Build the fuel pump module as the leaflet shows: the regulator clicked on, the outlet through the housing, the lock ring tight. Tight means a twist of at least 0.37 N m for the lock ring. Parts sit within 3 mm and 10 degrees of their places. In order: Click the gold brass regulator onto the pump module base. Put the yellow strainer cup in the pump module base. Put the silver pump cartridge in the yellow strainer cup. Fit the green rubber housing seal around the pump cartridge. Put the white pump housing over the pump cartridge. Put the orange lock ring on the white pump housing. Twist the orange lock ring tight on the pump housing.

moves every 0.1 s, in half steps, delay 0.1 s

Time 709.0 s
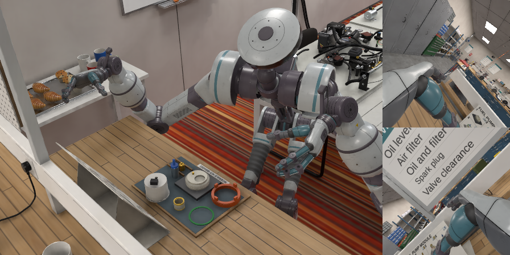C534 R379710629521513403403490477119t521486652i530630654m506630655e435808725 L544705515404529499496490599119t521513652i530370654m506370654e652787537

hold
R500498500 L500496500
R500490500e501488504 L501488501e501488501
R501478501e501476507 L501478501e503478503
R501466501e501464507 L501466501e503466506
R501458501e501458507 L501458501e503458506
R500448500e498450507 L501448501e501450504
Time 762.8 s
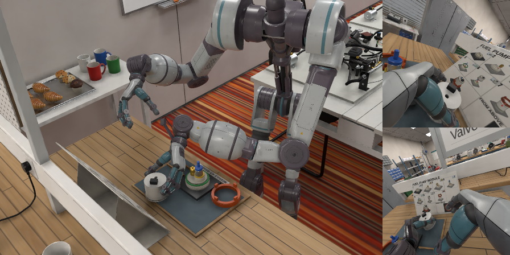C534 R431741631545565439419501441103t521496653i530620654m506619654e485765761 L444775570429554455447500585102t521507653i530378655m506392654e576770594

Lt501475502i499518501m500506499
Lt501480501
Lt500484499i500509499m500509499
hold
Li500509499m500510499
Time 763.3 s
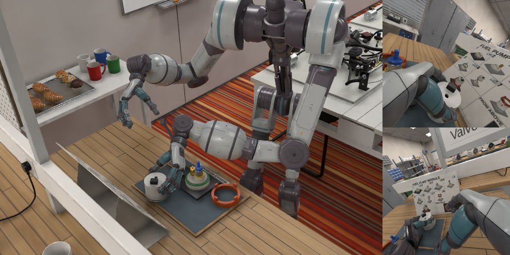C534 R430741631545565439419501441103t521496653i530620654m506619654e485765761 L444775570429554455447500585078t522492655i530394655m505393654e576770594

Lt500482499i500510500m501512499
Lt500480499i500511500m501512499
hold
hold
L500482500501504501500
L501462499501510501500
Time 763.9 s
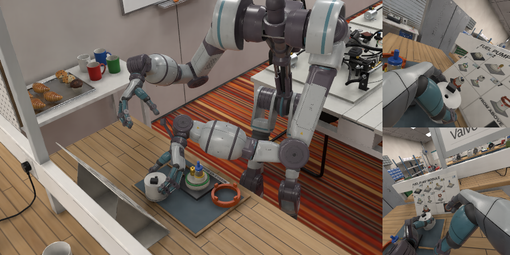C534 R430741631545565439419501441103t521496653i530620654m506619654e485765761 L444775570429554455447500585078t522493654i530395655m506395654e576770594

L503444494500526500500e530486453
L504438493500542500500e552476430
L506428489500554500500e570466410
L503418489500560500500e573454402
L505418490500564500500e573444399
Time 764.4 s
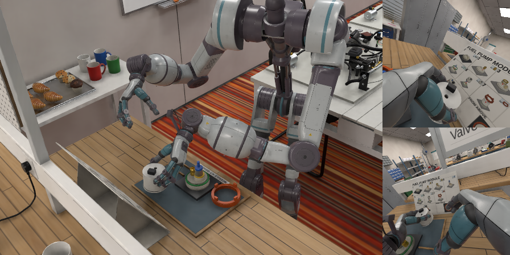C534 R430741631545565438419501441103t521496653i530620654m506619654e485765761 L444762569420554474470500595078t522493654i530395655m506395654e584766581

L503422492500564500500e573434399
L509430492500564500500e577424401
L516438493501564501500e580414404
L528450495501564501500e587406408
L541464497501564501500e591396413
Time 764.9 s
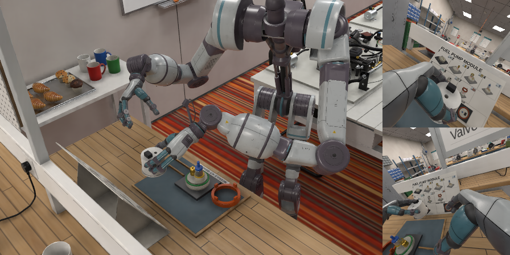C534 R430741631545565438419501441103t521496653i530620654m506619654e485765761 L445745570418554518522501597078t522493654i530395655m506395654e602750558

L552478500500566500500
L559488502500564500500
L557492502503554500500
L550496500503544500500
L542500501503540500500e527366450
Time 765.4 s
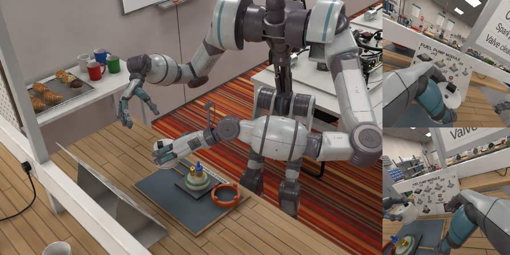C534 R431741631545565438419501441103t521496653i530620654m506619654e485765761 L457739572438554556568501573078t522493654i530395655m506395654e622723539

L538500500501536499500e516372458
L533498497501530499500e509410475
L530500500500528500500e510468493
L528500501500528500500e511522506
L531502504500532500500e511560517
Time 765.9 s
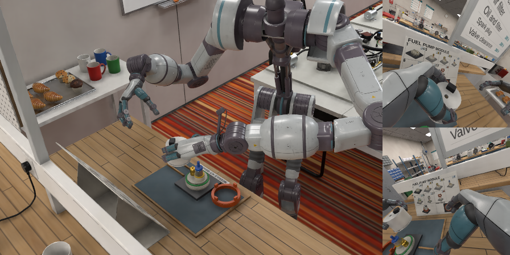C534 R430741631545565439419501441103t521496653i530620654m506619654e485765761 L467739574456554572586501551078t522493654i530395655m506395654e627700531

L545504507501542499500e508576523
L553506510500554500500
L544518509500560500500
L525528507500560500500
L506542503501550499500
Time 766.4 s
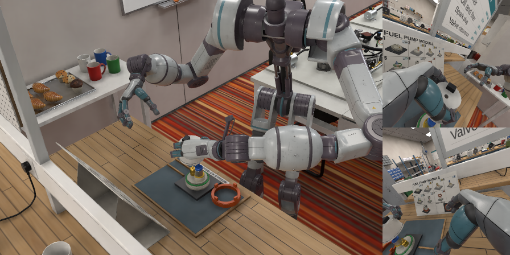C534 R431741631545565439419501441103t521496653i530620654m506619654e484765761 L479741576486555582599502516078t522493654i530396655m506395654e626715536

L497552500501538499500e432526512
L497554500501522499500e454520510
L500544500
L503526500499502499500t501479499m500512498
hold
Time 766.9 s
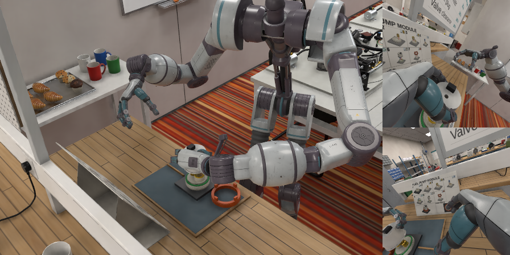C534 R430742631545565439419501441103t521496653i530620654m506619654e484765761 L481752577509554584599502488078t522493654i530395655m506395654e614723539

hold
L499502501
hold
hold
L500500500
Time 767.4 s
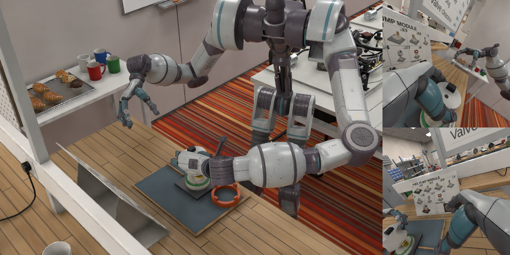C534 R430742631545565439419501441103t521496653i530620654m506619654e485765761 L481754577510555583599501488078t522494654i530395655m506395654e613723539

L500502503496502501500
L498506504494506503500
L498508504
L500512503497502500500
L501512499
L501510499
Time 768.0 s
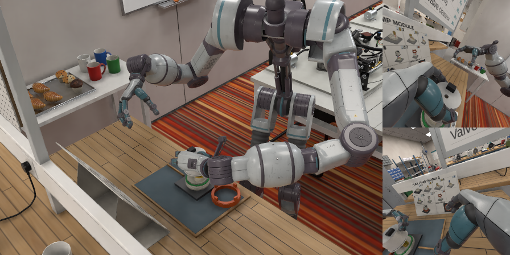C534 R430742631545565439419501441103t521496653i530620654m506619654e485765761 L481755577511557581599502485078t522494654i530395655m506395654e612723539

L500510500
L500512500
L500512500
L500512500
L500512500
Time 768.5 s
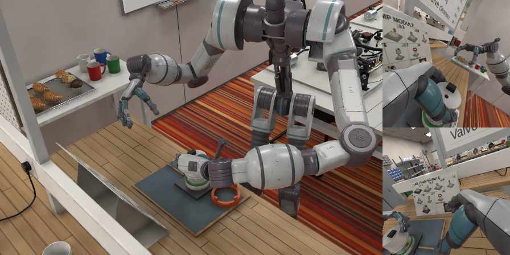C534 R430742631545565439419501441103t521496653i530620654m506619654e485765761 L481758577511557581599501485078t522494654i530395655m506395654e612724540

L500512500
L500510500
L500510500
L500510500
L500512500
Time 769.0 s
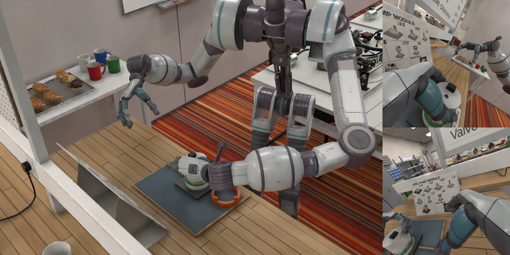C534 R430741631545565439419501441103t521496653i530620654m506619654e485765761 L481761577511557581599501485078t522494654i530395655m506395654e612726541

L500512500
L500512500
L500510500e500500500
L500510500
L500512500
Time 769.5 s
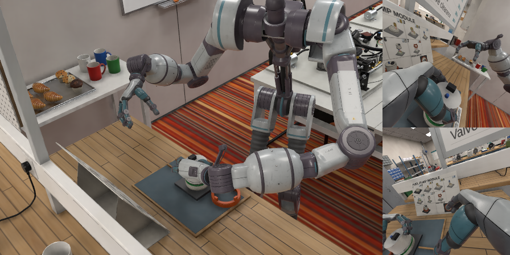C534 R430742631545565439419501441103t521496653i530620654m506619654e485765761 L481764577511557581599501485078t522494654i530395655m506395654e612727541

L500512500
L500508500
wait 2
Lt500483500i500507500m500509499
Lt500494500i500502500m500503500
Lt500501500i500499500m500499500
hold
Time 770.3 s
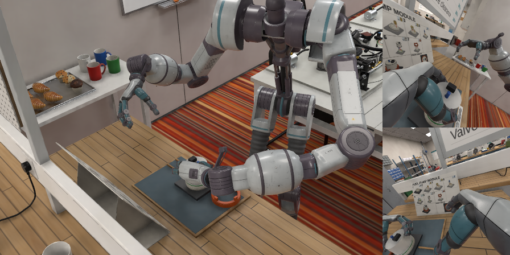C534 R431742631545565439419501441103t521496653i530620654m506619654e485765761 L481766577511557581599502485080t522495654i530395655m506394654e612728542

Li500499500m500499500
Lt500500501i500499500m500499500
Lt500502500i500497500m500497500
Lt499507500i500491500m500491500
Lt499508499i500491499m500490500
Lt499505499
Lt500501499i500497499
Lt500498500
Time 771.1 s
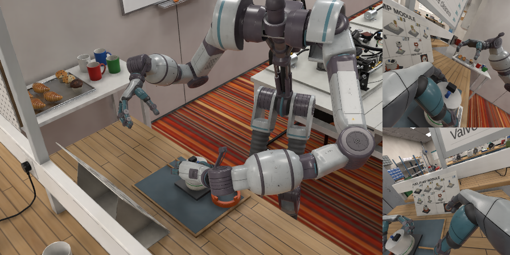C534 R430741631545565439419501441103t521496653i530620654m506619654e485765761 L481766577511557581599501485099t521504654i530385655m506383654e612728542

Lt500498500
L500498500
hold
hold
L500496497
L499478487
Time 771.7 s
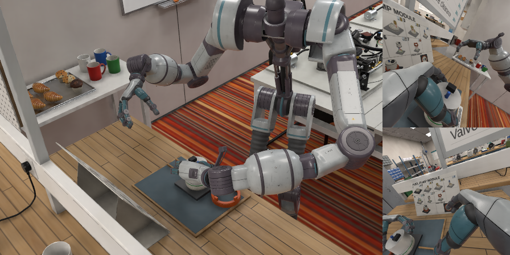C534 R430741631545565439419501441103t521496653i530620654m506619654e485765761 L481766577511557581599501485098t522501653i530383654m506383654e612728542

L498454474500498500500t500501500i499498501m500499501
L510434466500484500500t500505500i499495501m500495501e536462480
L527428464500470500500t500508500i500492500m500492500
L565448453499460499500t500510499m500490500
L597476443499458499500t500509498i500491498m500490499e654472501
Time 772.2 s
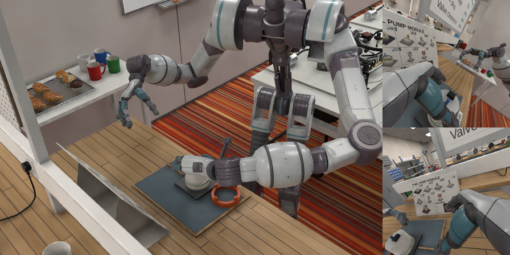C534 R430742631545565439419501441103t521496653i530620654m506619654e485765761 L483753570501558582600501498113t521509653i530375655m506376655e618721538

L614496435500454500500e671472513
L614502435500452500500m500497499e669468526
L608518440499448499500e660468537
L595536447499446499500e641466543
R499502501500500500500 L565570467499448499500
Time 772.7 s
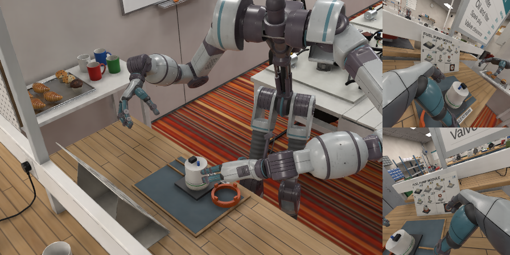C534 R431741631545565438419501441103t521496653i530620654m506619654e485766761 L509753554468560574592500540119t522516651i530368653m506368654e658713542

L533594486499452499500
R499502499 L511594500499462499500
L503574503499472499500
L500540503497484500500
hold
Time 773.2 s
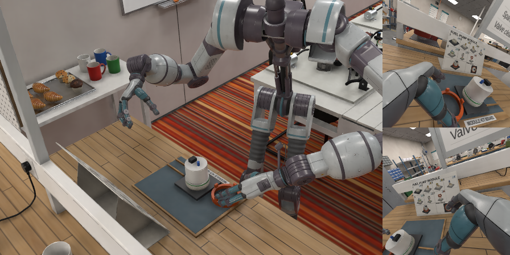C534 R430742631545565438419501441103t521496653i530620654m506619654e485766761 L515773551446560559573500568119t522516651i530368653m506368654e673711548

hold
hold
hold
L488512508
L481524518501502499500
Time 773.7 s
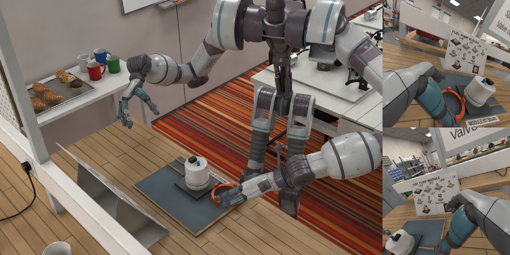C534 R430742631545565438419501441103t521496653i530620654m506619654e485765761 L515773551445561557572501569119t522516651i530368653m506368654e674711549

L475534526
L475532523
L479528522
L484520518
L491512508e493512501
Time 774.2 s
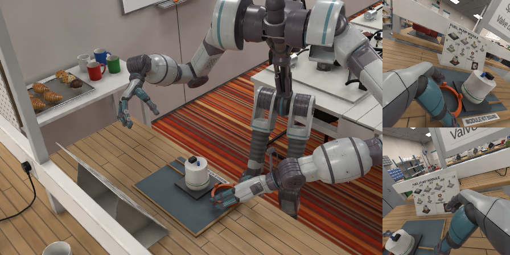C534 R430742631545565438419501441103t521496653i530620654m506619654e485765761 L509781557446561558573500568119t522516651i530368653m506368654e668718549

Le497502500
hold
Lt500497501i500503501m500502501
Lt500494502i500507502m500506501
Lt500491502i500509502m500509501
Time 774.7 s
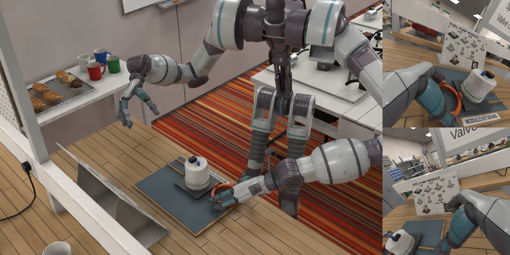C534 R430742631545565438419501441103t521496653i530620654m506619654e485765761 L508782557446561558573500568119t522514652i530371654m506369654e667720549

Lt500490501i500508500m500510500
Lt500497501i500494499m500510500
Lt500494502i500498500m500499500
Lt500479504i500508503m500502501
Lt501463502i500521504m500508500
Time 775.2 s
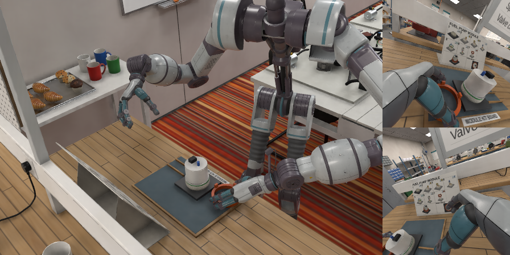C534 R430741631545565438419501441103t521496653i530620654m506619654e485765761 L508782557446561558573500568109t522506654i530376655m506378655e667720549

Lt501463501i499524504m500513500
Li499526504m500515500
hold
hold
L501480501500496500500
L500456503500492500500
